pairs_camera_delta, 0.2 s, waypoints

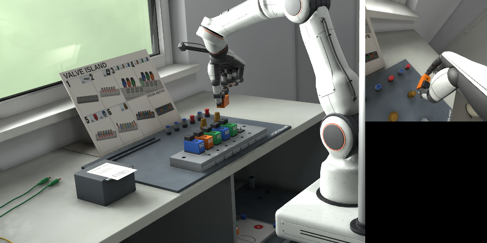R 138 -86 2140, 6 95 31, 35 -31 88, 30, tips 21 31 176, 21 102 178, 9 64 89, -15 60 79, -31 59 73. Base. Camera 656, -8 -95 -29

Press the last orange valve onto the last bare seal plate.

position x=+4 y=+10 z=-30 rotation rx=+0.4 ry=+17.4 rz=+4.4 grip=-15 thumb thumb_x=+3 thumb_y=+38 thumb_z=-11 index index_x=+6 index_y=-37 index_z=-12 middle middle_x=+0 middle_y=-1 middle_z=+0 ring ring_x=+0 ring_y=+0 ring_z=-1 little little_x=+1 little_y=+0 little_z=+1 | base forward=+0 left=-1 turn_left=+0.0
